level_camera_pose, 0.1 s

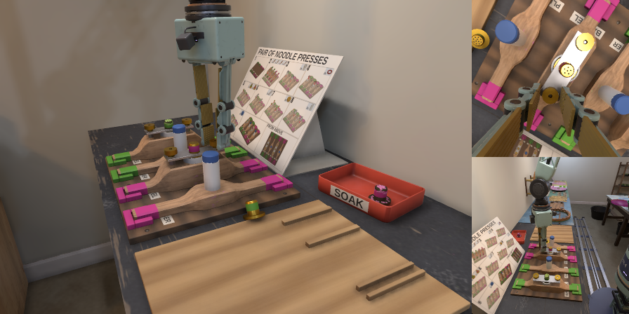R -53 230 708, 0 100 0, -75 0 66, 35. Camera 329, -1 37 93, 100 3 0
R487558427500600500425500566035

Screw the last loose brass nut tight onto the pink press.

R487558427500600500412500548035
